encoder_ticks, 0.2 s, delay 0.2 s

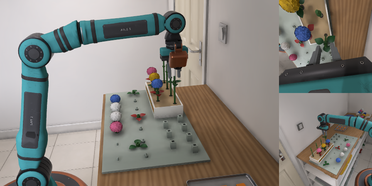R joints -5 8 80 0 92 92, 735 64 198, 0 0 -100, 100 7 0, 29. Camera 572 -1054 595, 1 92 -39, 100 -3 -7
1986,2138,2962,2049,3090,3090,29

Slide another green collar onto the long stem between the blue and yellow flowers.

2047,2086,2995,2049,3109,3029,29
